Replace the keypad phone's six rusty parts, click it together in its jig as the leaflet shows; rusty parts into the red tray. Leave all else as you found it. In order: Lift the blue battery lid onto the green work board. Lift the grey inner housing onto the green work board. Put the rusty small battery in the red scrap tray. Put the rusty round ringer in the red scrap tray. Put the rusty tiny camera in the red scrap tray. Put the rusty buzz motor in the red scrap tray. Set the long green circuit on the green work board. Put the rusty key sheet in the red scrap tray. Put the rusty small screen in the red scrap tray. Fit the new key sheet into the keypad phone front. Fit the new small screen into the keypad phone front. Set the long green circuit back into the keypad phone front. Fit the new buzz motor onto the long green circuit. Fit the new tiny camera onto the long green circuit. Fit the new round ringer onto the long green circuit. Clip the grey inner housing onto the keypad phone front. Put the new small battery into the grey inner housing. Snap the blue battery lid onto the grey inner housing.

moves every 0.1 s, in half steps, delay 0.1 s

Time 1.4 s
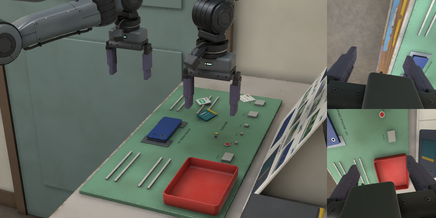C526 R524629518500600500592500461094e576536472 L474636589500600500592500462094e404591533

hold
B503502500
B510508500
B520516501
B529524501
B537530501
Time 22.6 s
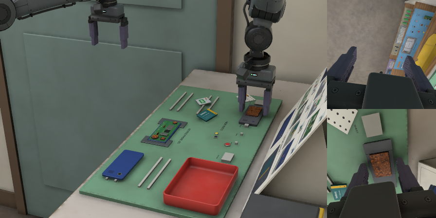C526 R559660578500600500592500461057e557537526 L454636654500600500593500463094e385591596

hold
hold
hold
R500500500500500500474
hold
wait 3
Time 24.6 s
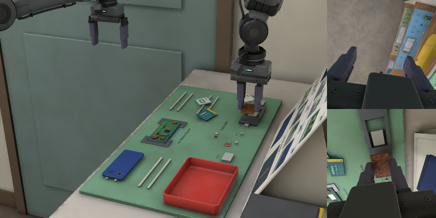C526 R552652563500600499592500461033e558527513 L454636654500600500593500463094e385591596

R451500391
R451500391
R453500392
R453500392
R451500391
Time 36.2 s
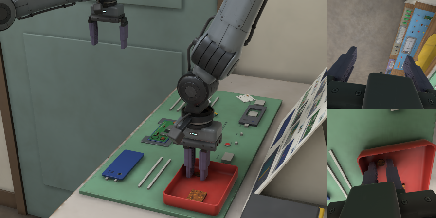C526 R516661500500600500592500461021e554524499 L454636654500600500593500463094e385591596

R500494500
R500484500
R499472502
R498458506
R489460524
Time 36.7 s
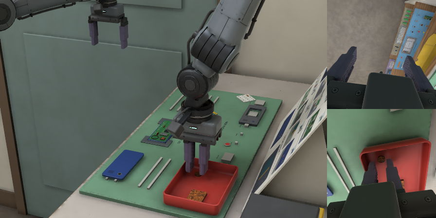C526 R515656500500600500592500461021e554521498 L454636654500600500593500463094e385591596

R478478550
R464494577
R454500595
R452500605500498500500
R450500609
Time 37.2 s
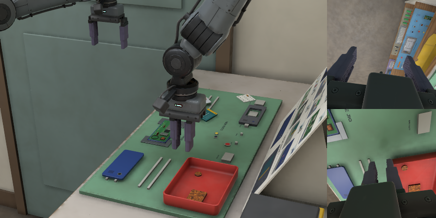C526 R507652519500600500592500462021e554521499 L454636654500600500593500463094e385591596

R455502600e503562546
R460504587
R473514564
R485526533
R494528513
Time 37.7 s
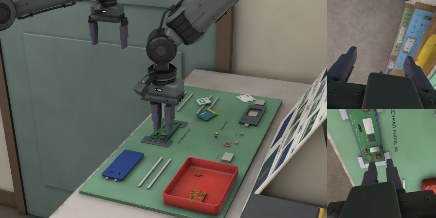C526 R497654542500600500593500462021e554537511 L454636654500600500593500463094e385591596

R499522502
R500512500
hold
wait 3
R500504500500500500491
R500508500
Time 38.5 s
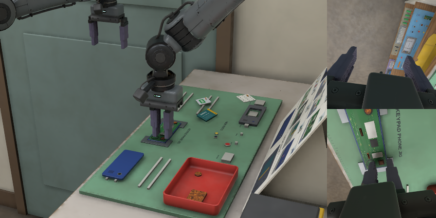C526 R496658542500600500593500462021e553541513 L454636654500600500593500463094e385591596

R500508500
R500506500
R500506500
R498508499
R498506499
